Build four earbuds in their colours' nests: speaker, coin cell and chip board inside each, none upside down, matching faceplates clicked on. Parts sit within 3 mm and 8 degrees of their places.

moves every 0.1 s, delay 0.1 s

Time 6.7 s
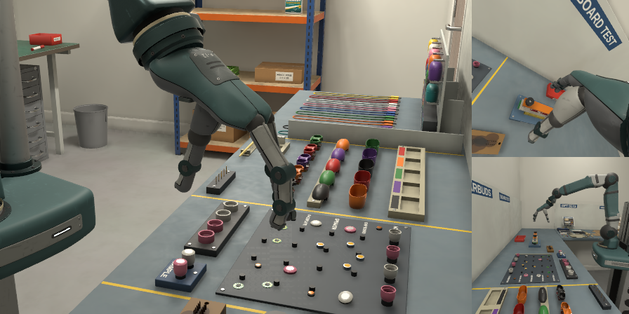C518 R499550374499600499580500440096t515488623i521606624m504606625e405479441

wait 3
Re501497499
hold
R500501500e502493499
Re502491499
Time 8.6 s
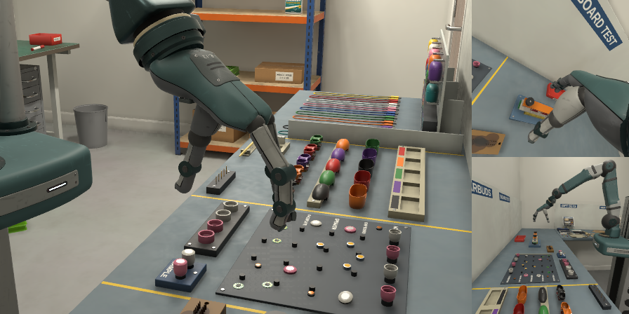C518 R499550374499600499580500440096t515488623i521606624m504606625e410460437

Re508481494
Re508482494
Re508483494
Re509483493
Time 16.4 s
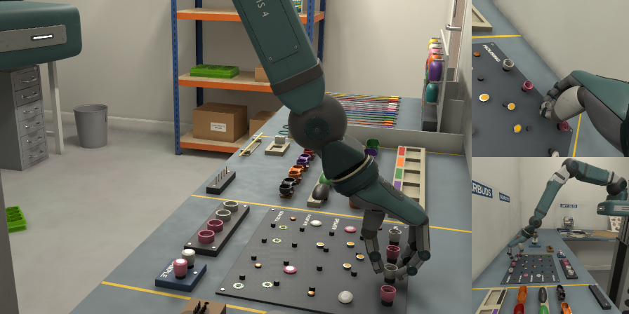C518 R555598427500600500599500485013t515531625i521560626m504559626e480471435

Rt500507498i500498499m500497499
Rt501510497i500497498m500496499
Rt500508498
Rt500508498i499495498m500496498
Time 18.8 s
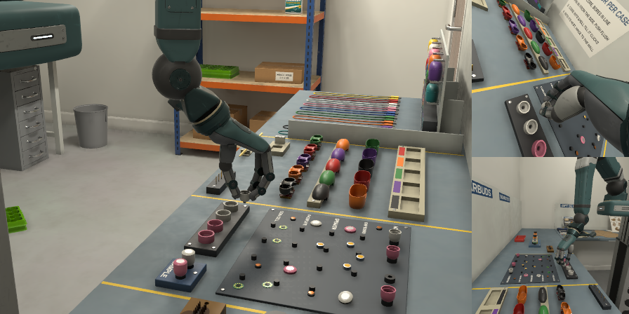C518 R503590479501600500597499525011t516532624i521558625m504558626e472450465

R487510514500496501500t499508498m500496499
R494510507i500496499
R499506503
hold
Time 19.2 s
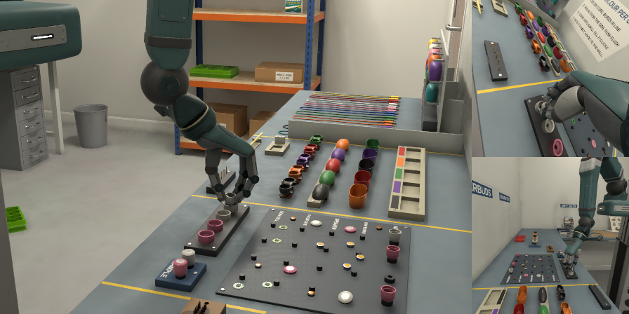C518 R498594483500600500595500530012t515532624i521559625m504559626e472453471

hold
hold
R500501501500499499500
R501503502
R501503502
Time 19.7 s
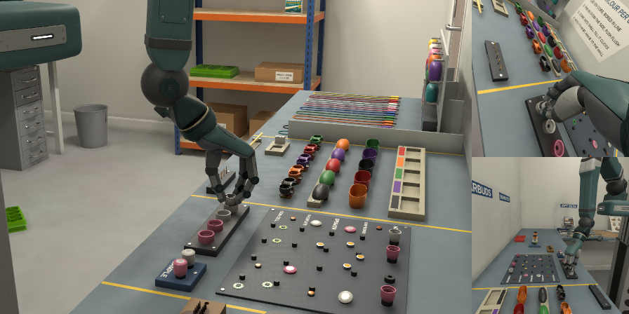C518 R498595484500600500595500530012t515532624i521559626m504559626e472454472

R500502501t500506499i499497499m500497499
Rt500502500i500499500m500499500
Rt500499500i500501500m500501500
Rt500497500i500503500m500504500
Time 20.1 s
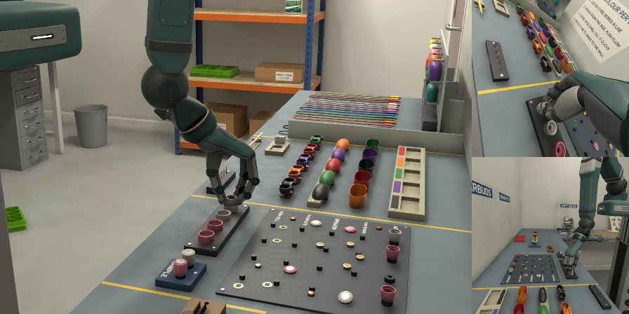C518 R498595484501600500595499531012t515531625i521559626m504558626e472455472

Rt500496499i500505500m500506500
Rt500494499i500507500m500511500
Rt500498500
Rm500503499
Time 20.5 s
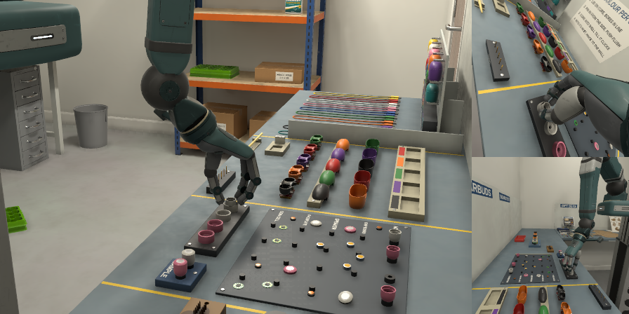C518 R498596484500600500595500531023t515527624i521564626m504565626e472455472

Rm500499499
hold
hold
R500495499
R503490498500501500500
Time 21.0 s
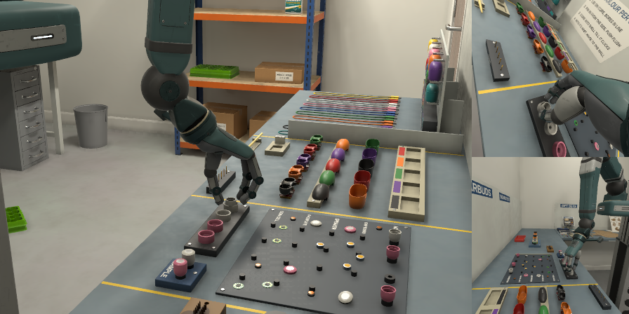C518 R498596484500600500595500531026t515526625i521567626m504568625e472455472

R513488494500503500500
R524491489500505500500
R535495483500506500500
R543498480500507500500
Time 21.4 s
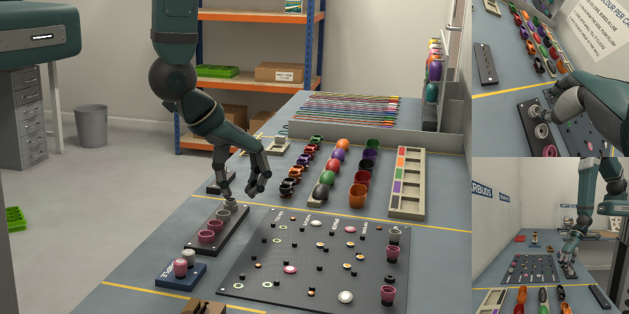C518 R503592482500600500596500527026t515527625i521567626m504568625e471451469

R547499478500507500500
R548499477500507500500
R547499476500507500500
R547500476500506500500
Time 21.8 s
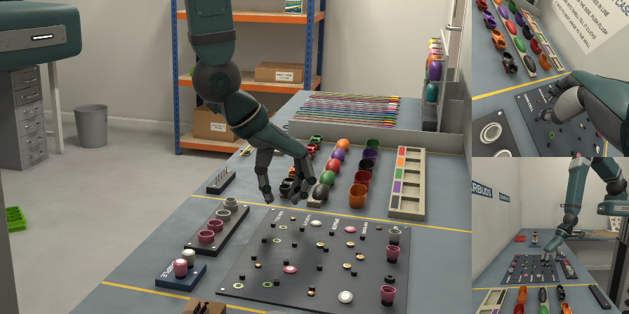C518 R523591473500600500599500517026t515527625i521567626m504568625e474453461

R547500477500505499500
R547500477500505499500
R547499477500505500500
R545499477500505500500
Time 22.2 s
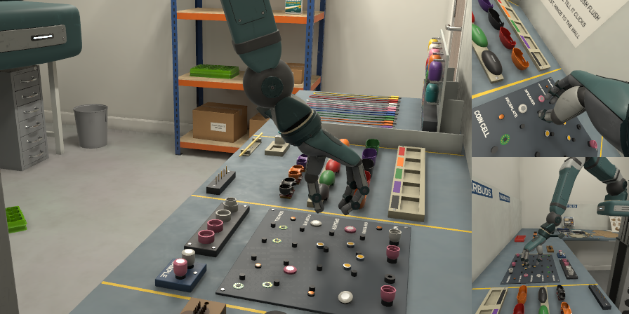C518 R543591464500600500600500508026t515527625i521567626m504568625e477459455

R540500480500504499500
R534502483500503499500
R523504488
R513506493500501499500
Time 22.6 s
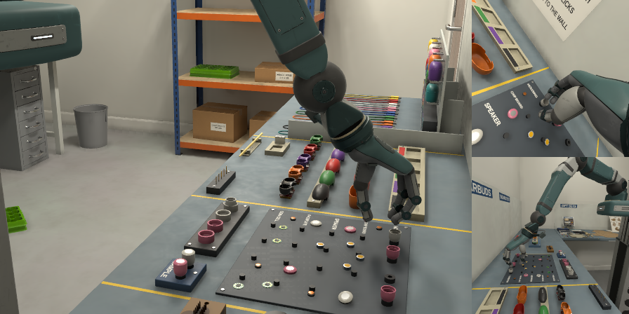C518 R560592456499600500600501502026t515527625i521567626m504568625e480467450

R505505497
hold
hold
hold
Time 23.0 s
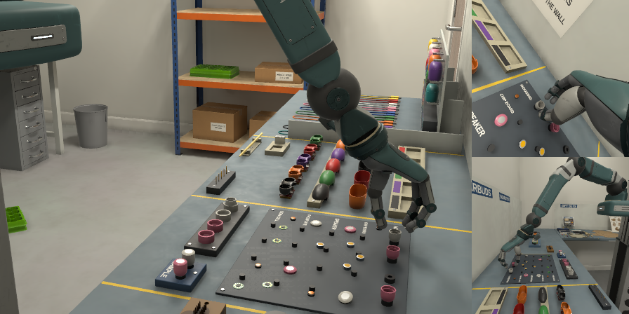C518 R563593454500600500600500501026t515527625i521567626m504568625e481471449

R501503503
R502507506500499500500
R502509505
R501508503
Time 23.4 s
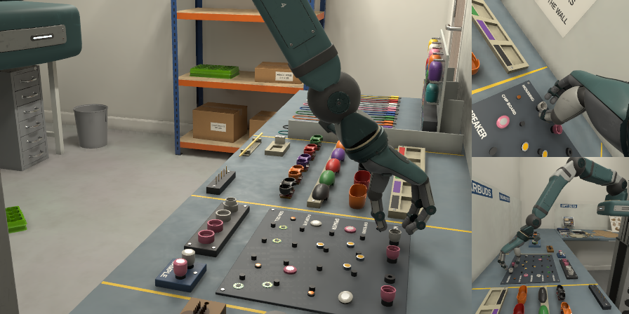C518 R564595455500600500600500502026t515527625i521567626m504568625e481473450

R500507501
R500505500
hold
hold
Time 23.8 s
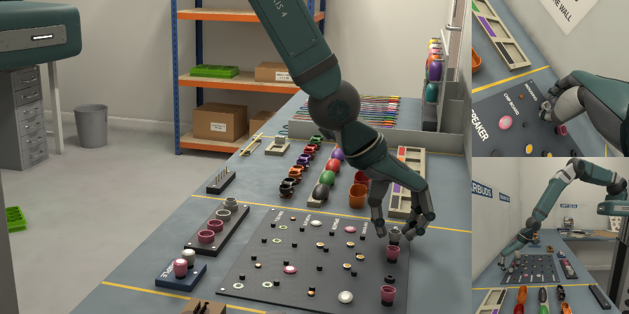C518 R564598456500600500600500502026t515527625i521567626m504568625e481476450

Rt500506500i500494500m500495500
hold
Rt500506500i500494500m500495501
Rt500505499i500494499m500495500
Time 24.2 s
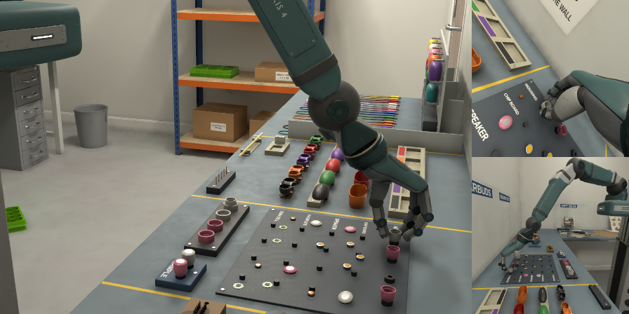C518 R564598456500600500600500502016t515531625i521562626m504563625e481476450

Rt500501500i500498500m500495500
Rm500494500
Rt501504499i499497499m500499499
Rt501509498i499494498
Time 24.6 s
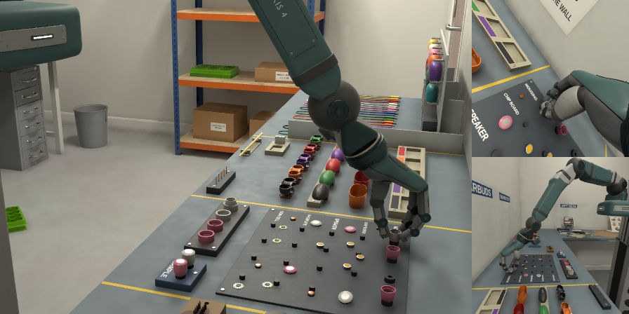C518 R564598456500600500600500502013t515531625i521560626m504558626e481476450

Rt501510497m501500499
Rm501498499
hold
Rt500508498i500494498
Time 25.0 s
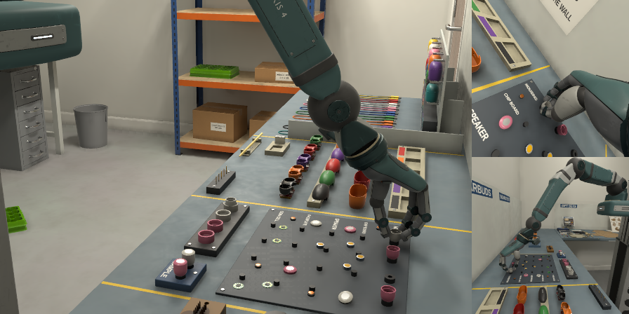C518 R564598456500600500600500502012t515533624i521560626m504560625e481476450

hold
R500499500
R500494500t501509497
R498487501m500497499
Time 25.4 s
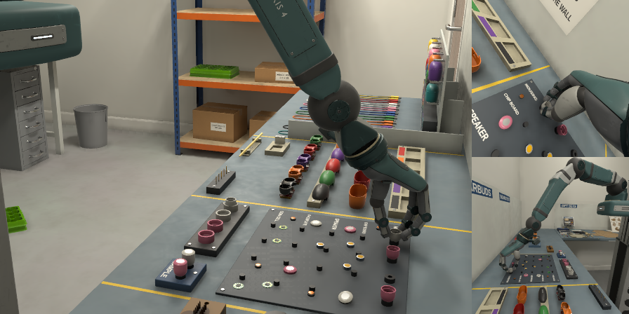C518 R564598456500600500600500502012t514533625i521559625m504560625e481476450

R489482503500499500500i499494498
R477480506
R463486510500498500500t501509498
R452494512500497501500t501510498i500493498
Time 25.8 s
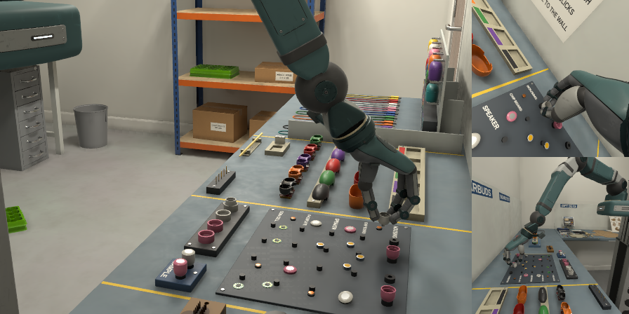C518 R558590458501600500600499503012t515533624i521560625m504560625e480467451

R447499514500496501500t501511497
R446500515500496500500
R446500515500496500500
R446500515500496501500
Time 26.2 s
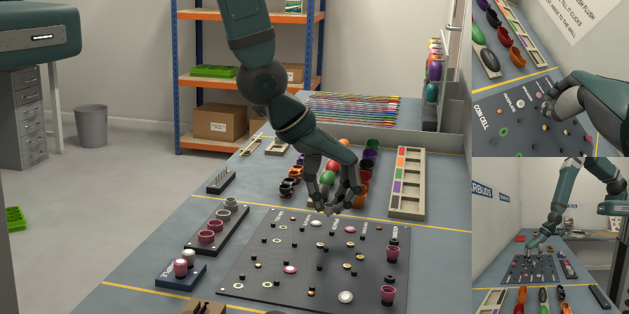C518 R535590463501600500600499509011t515534624i522560626m504560625e476456454

R446501515500496501500
R446501514500495501500
R447500515500495501500
R449501514500495501500
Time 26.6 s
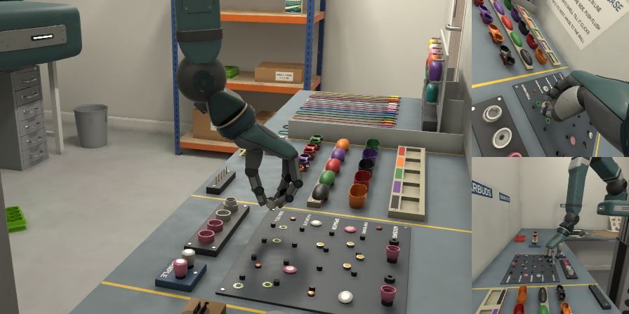C518 R512590469500600500599500516011t515534624i522560626m504560626e473450459

R458505512500495500500
R469509510500496500500
R482511506
R492510503500499501500
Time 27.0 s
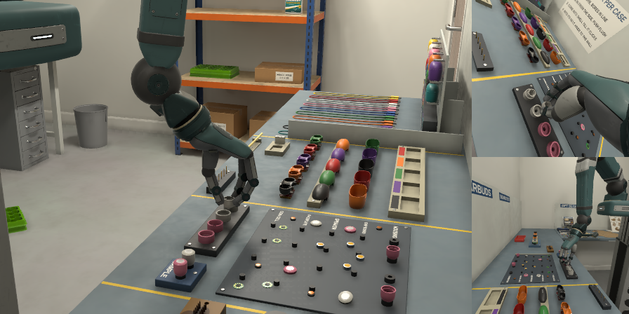C518 R496592474500600500598500522011t515534624i522560626m504560626e472451464

R498506501
hold
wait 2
R500501500
R500503500
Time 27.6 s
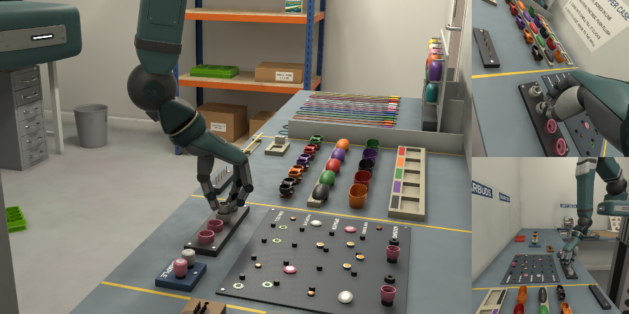C518 R495594474500600500597500522011t515534624i522560626m504560626e473454465

R500504500t502510497i499492497m500496498
Rt502508498i499494498m500497499
R500501500t500503500i500498500m500499500
Rt500499500i500501500m500501500
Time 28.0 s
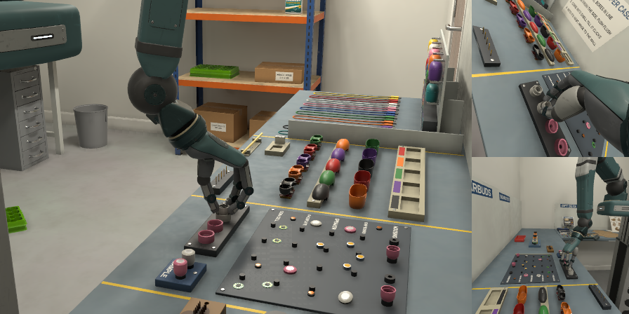C518 R495596474500600500597500522011t515533624i521560625m504560625e474455465

Rt500497500i500503500m500504500
Rt500496499i500505499m500506500
Rt500494499i500507499m500507500
Rt500496500i500505500m500504500
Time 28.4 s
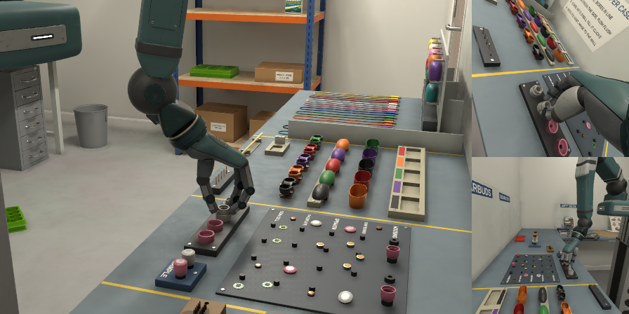C518 R495596474500600500597500522018t515530625i522563625m504563625e474455465

Ri500502500m500501500
hold
hold
R500494500
R502489499
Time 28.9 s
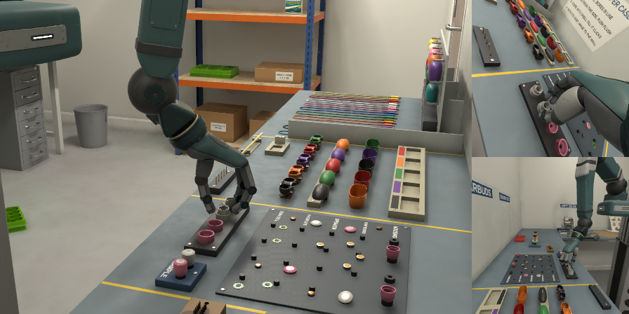C518 R495596474500600500597500522026t515526625i522567625m504567625e474455465

R512489493500502500500
R524491487500505500500
R535495481500507500500
R541498477500508500500
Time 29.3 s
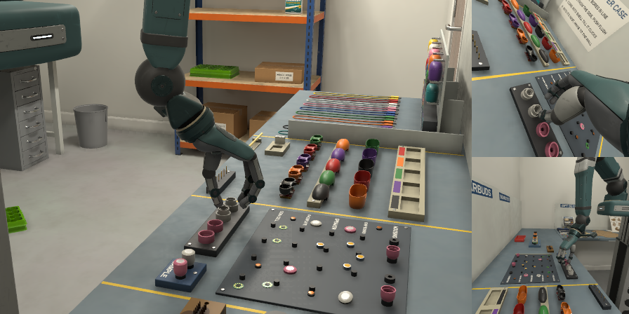C518 R500592472500600500598500519026t515526625i522567625m504567625e473451462

R544499476500507500500
R546499475500507499500
R546500474500507499500
R546500473500506500500
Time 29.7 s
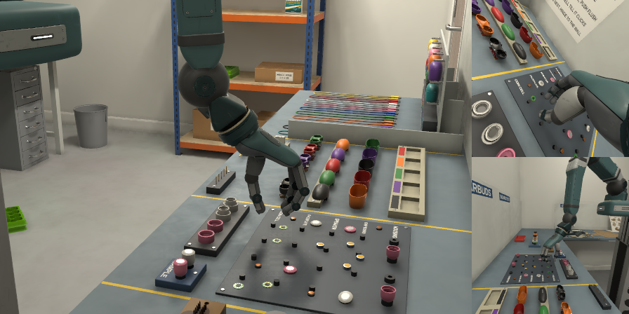C518 R518591462500600500600500508026t515526625i522567625m504567625e474452454

R546499474500505500500
R545499474500505499500
R545499474500505499500
R544500475500505500500
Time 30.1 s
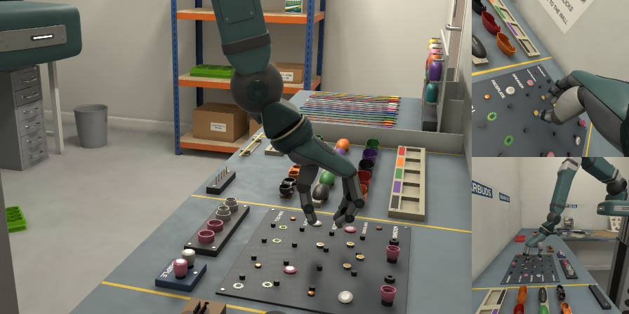C518 R538591451500600500600500500026t515526625i522567625m504567625e477457448

R539501478500504500500
R532501481500503499500
R522504487
R513506492
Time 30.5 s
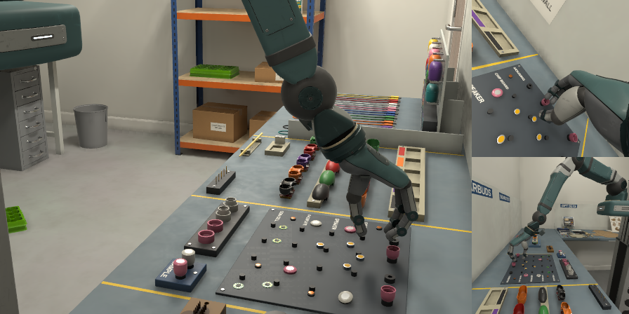C518 R555591442499600500600501494026t515526625i522567625m504567625e479464443

R505505496
R501501498500500499500
hold
R500500500
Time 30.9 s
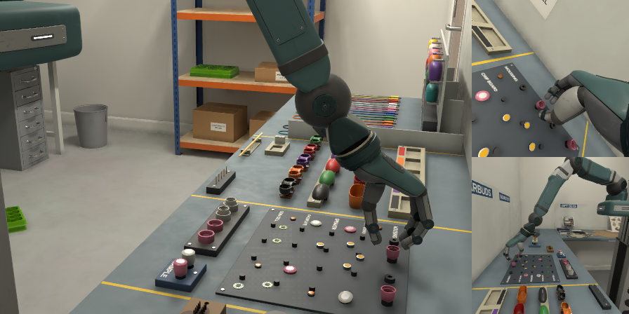C518 R558593440500600500600500493026t515526625i522567625m504567625e480468442

hold
R500501501
R502504503
R504507504
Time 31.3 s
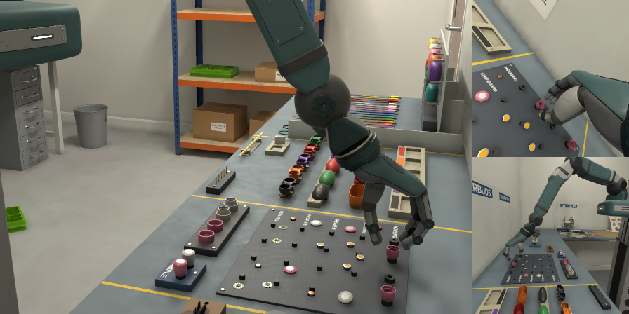C518 R558593440500600500600500493026t515526625i522567625m504567625e480468442

R504509504500499500500
R503508502
R501507501
R500505500
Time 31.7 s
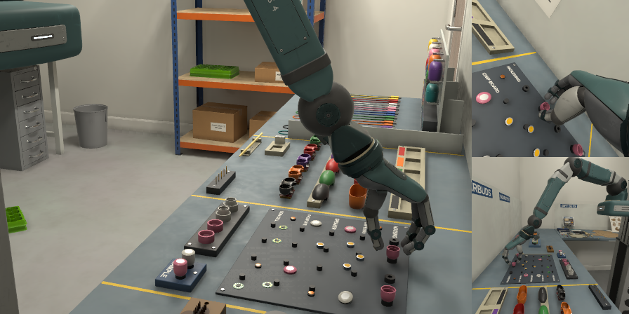C518 R560597442500600500600500494026t515526625i522567625m504567625e481472443

hold
hold
Rt500506500i499496500m500495500
hold
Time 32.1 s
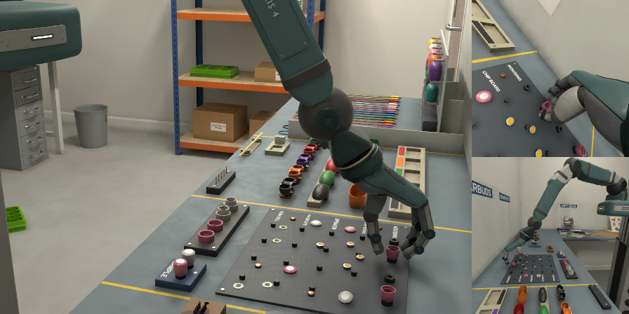C518 R560598442500600500600500494025t515526625i522567625m504567625e481473443

Rt500506500i500496500m500495500
Rt500505500i500496500m500495500
Rt500505500i500496500m500495500
Rt500500499i500496500m500500499
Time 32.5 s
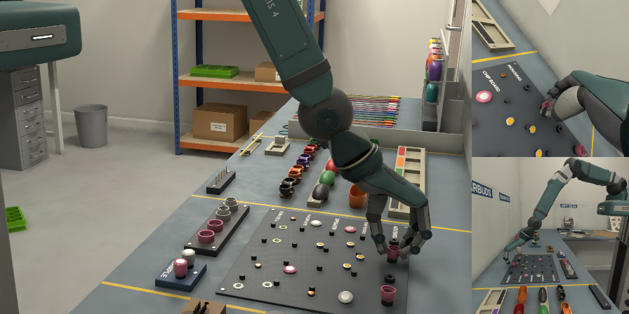C518 R560598442500600500600500494014t515532625i521562625m504561626e481473443

Rt500503499i500499500m500498499
Rt501508498i500498499m500497499
Rt501512497i500496498m500495499
Rt501509498i500496499m500496499
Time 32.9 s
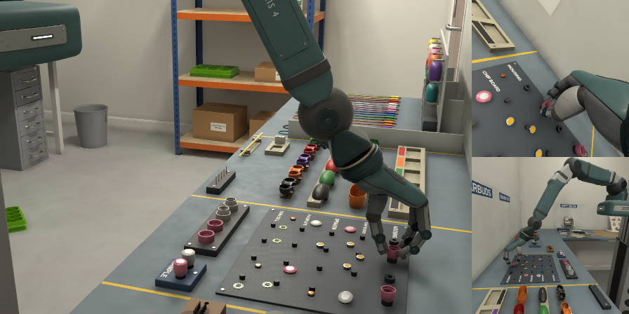C518 R560598442500600500600500494012t515533625i521561625m504560626e481473443

hold
Rt500508498m501496498
hold
hold
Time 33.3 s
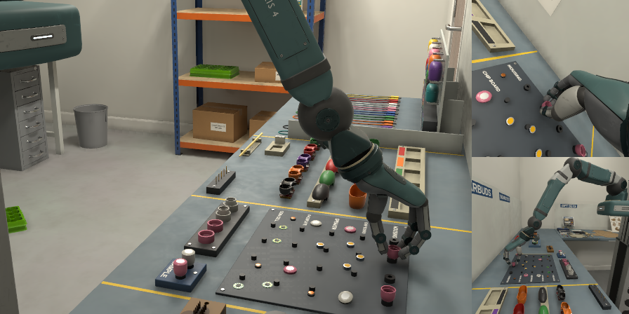C518 R560598442500600500600500494011t516534625i521561625m504560626e481473443

R500494500
R498487501
R489481504
R477480507500499501500
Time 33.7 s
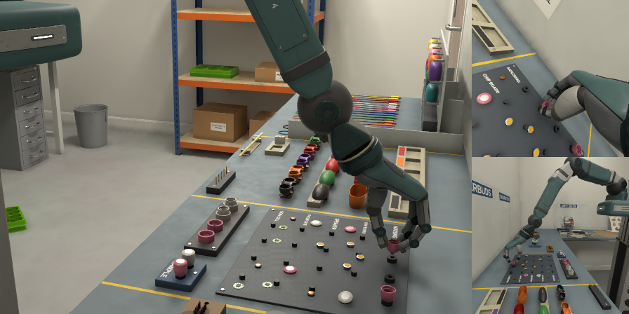C518 R559595442501600500600499494012t515534625i521561625m504560626e480470443

R464486512500498501500
R453494516500497500500t500509497i499495498
R448499517500497500500t500510497
R447500518500497501500t500511496i499494498m500495498
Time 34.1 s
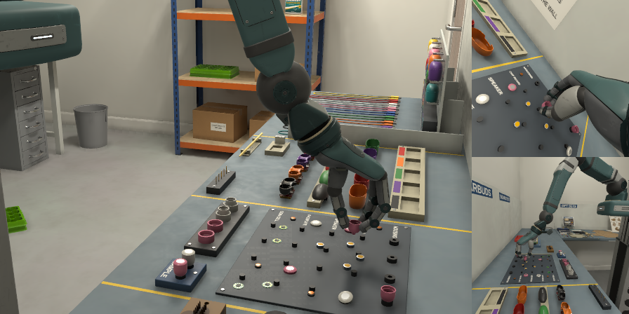C518 R542590447501600500600499497011t515534625i521560625m504560626e477458445

R447501518500496501500
R447501518500496500500
R447501518500496500500t500511497
R447500518500495501500
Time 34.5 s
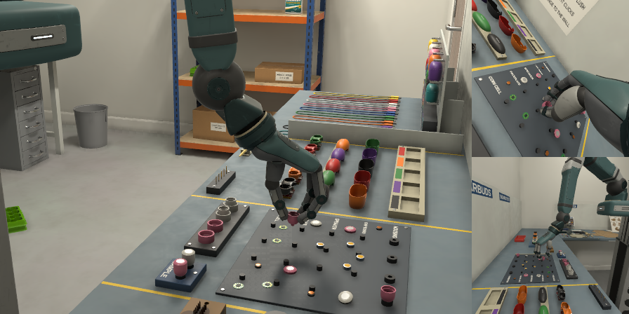C518 R520590455501600500600499503011t515534624i521561625m504560626e474451449

R448500518500495501500
R450501518500495501500
R459505515500495501500
R469509511500496500500
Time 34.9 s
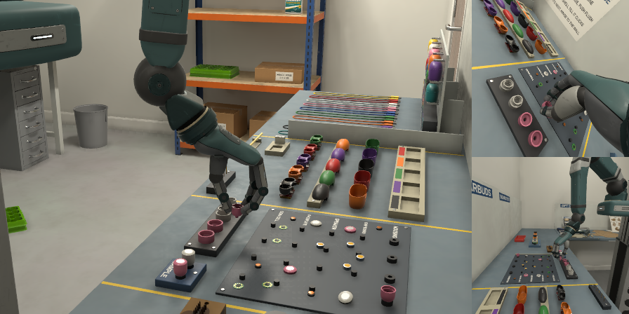C518 R498590462500600500599500510011t515534624i521560625m504560626e473449455

R482510507t499509497i500495498
R491510504500499501500t499507498i500496499m501496499
R498506501
Rt500508498
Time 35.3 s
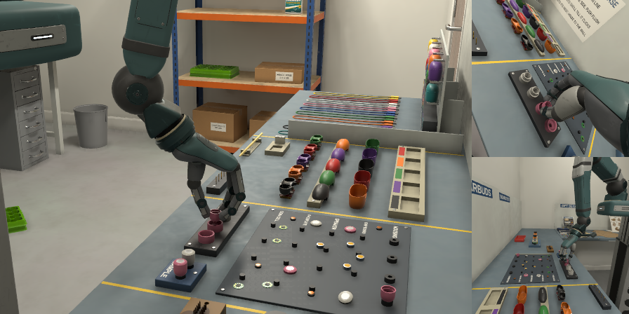C518 R492594464500600500599500513012t515534624i521561625m504560626e475453458

R500500500
hold
hold
R500502500
R501504500
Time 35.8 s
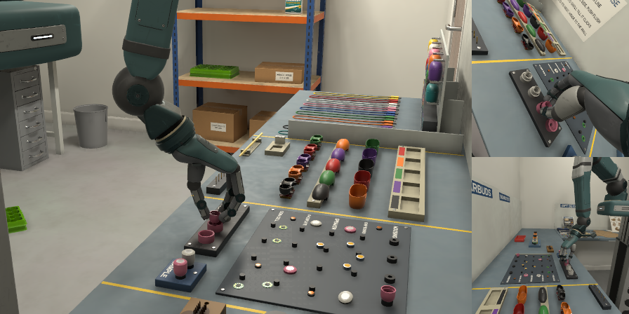C518 R492594464500600500599500513012t515534625i521560625m505560626e475454458

R501504500
R500503500t500506498i500497499m500497498
Rt500502500i500499500m500499500
Rt500499500i500501500m500501500
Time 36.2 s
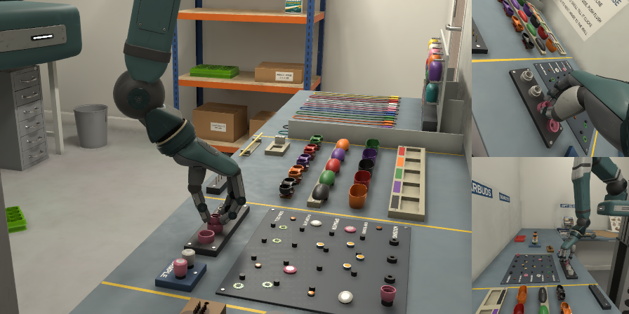C518 R492596464500600500599500513012t515533625i521560625m504560626e475455458

Rt500497500i500504500m500504501
Rt500496500i500506500m500506501
Rt500494499i500506500m500509500
Rt500496500i500503500
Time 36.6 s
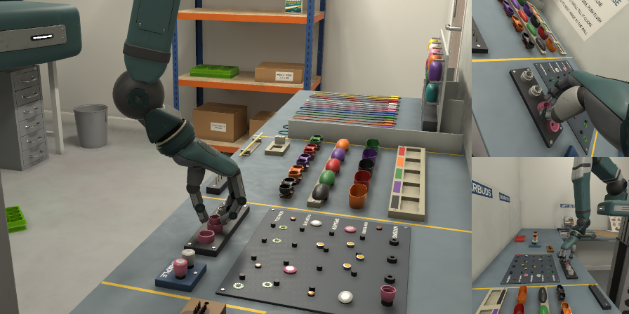C518 R492596464500600500599500513020t515529625i521565625m504563626e475455458

Rm500503500
Rm500499500
Rt501501500
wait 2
R501494499
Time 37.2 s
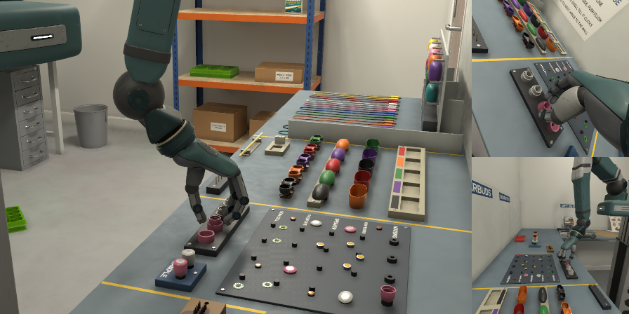C518 R492596464500600500599500513026t515527625i521567625m504568626e475456458

R503488497500501500500
R511488489500504500500
R521491479500507500500
R532495471500509500500
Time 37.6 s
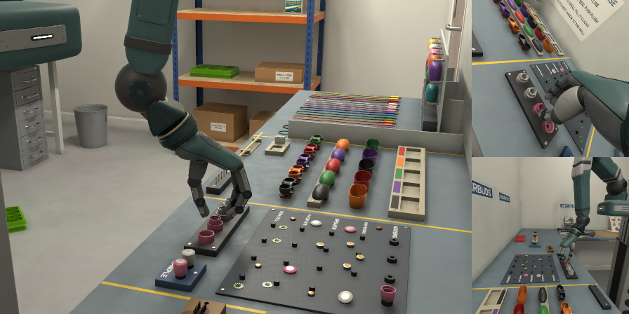C518 R494592462500600500599500511025t515527625i521567625m504567626e474452456

R539498465500510500500
R540499462500509500500
R540500462500509499500
R540500461500508499500
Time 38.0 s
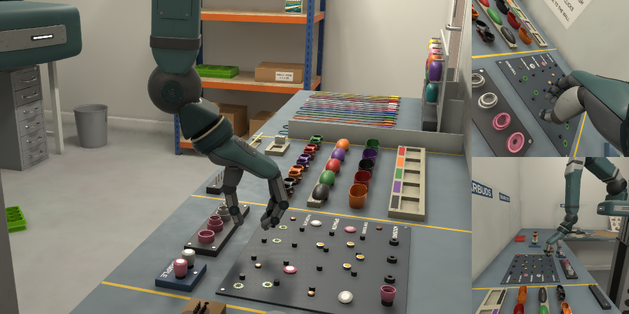C518 R511591447499600500600501496025t515527625i521567625m504567626e474451444

R540500461500508500500
R541499461500507500500
R540499462500507499500
R540499462499506499500
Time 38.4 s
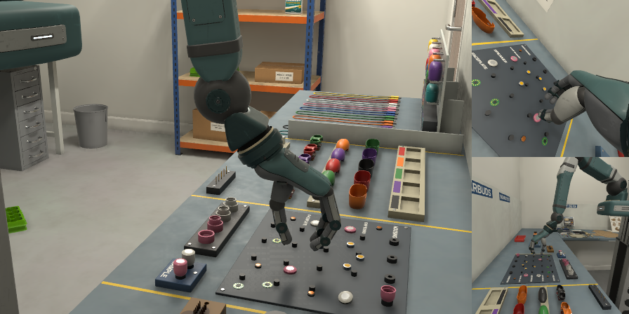C518 R526591433499600500599501485025t515527625i521567625m504567626e474453437

R539499462499505500500
R536501465500505500500
R530502471500504499500
R520504480500503499500
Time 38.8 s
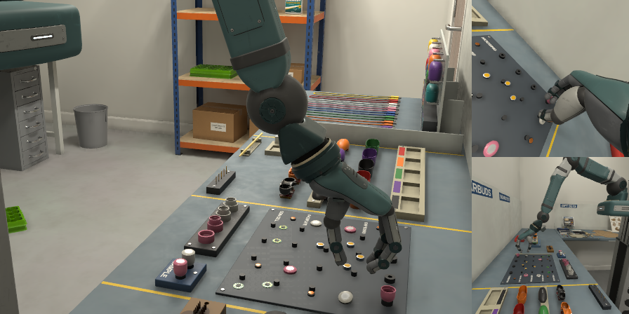C518 R543591418499600500597501477025t515527625i521567625m504567626e476460430

R511506488
R505505494
hold
hold
